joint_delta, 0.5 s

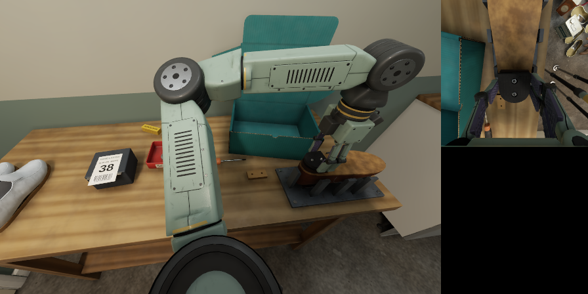R joints -14 114 73 110 61 96 -14, 510 -309 152, 0 0 -100, -100 -4 0, 58. Torso joints 617. Base. Head -4 46. Camera 236 -5 498, 69 -5 -72, -7 -100 0

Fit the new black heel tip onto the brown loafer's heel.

R501502498496499503502491 B500500500 E499499
